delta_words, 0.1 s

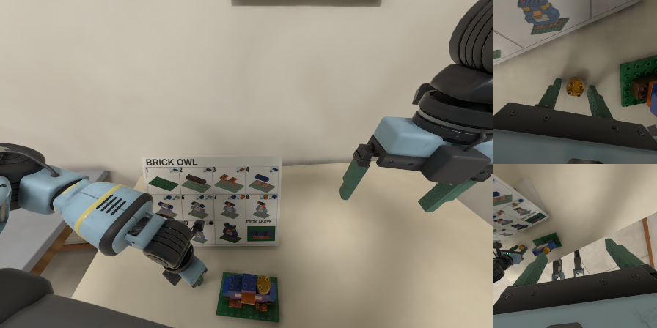R 222 209 164, 0 100 0, 98 0 -19, 110. L -156 548 151, 0 100 1, 84 0 -55, 50. Base. Camera 568, 0 65 76, 100 0 0

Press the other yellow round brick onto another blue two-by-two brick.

R right 0 L left 1 down 2 tipaway 0 close 29 B500500500
